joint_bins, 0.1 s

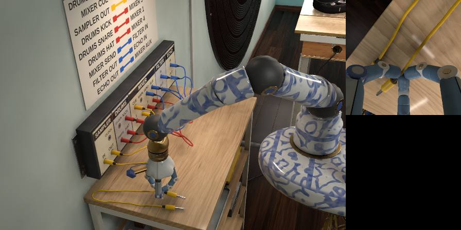R joints -62 52 -40 89 39 53 85, 482 308 26, 0 0 -100, 26 -97 0, 3, tips 0 -13 134, 9 5 133, -4 3 135. Torso joints 582. Base. Camera 90 1079 896, 33 -76 -56, -93 -37 -5

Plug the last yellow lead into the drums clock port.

128 128 128 128 128 129 128 0 128 128 128 128 128 128 128 128 128 128 128 128 128
